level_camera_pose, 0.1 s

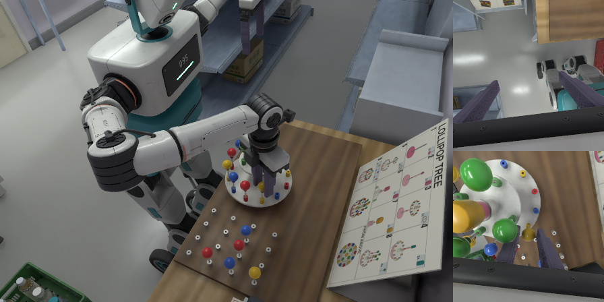R 56 691 515, 2 100 1, 56 0 -83, 35. L 60 565 1052, 0 100 0, -40 0 -92, 128. Base. Camera 823, -4 73 68, 100 6 0
R514673379502600501556500417035 L515641513500600500460500408128 B500500500

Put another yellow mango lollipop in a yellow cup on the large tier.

R514673379502600501556500417040
